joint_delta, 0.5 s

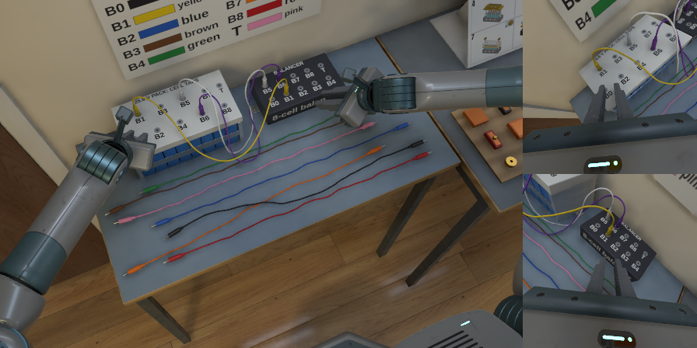R joints 111 46 -110 113 -113 51 40, 715 -181 92, 62 25 -74, 55 -81 19, 19. L joints 118 50 -114 100 -94 49 20, 760 264 153, 62 -24 -75, -52 -84 -16, 19. Torso joints 570. Base. Camera 120 213 1101, 42 -16 -89, -40 -92 -3

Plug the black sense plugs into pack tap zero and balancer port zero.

R599485434446788724055500 L554403463465669781244500 B500500500
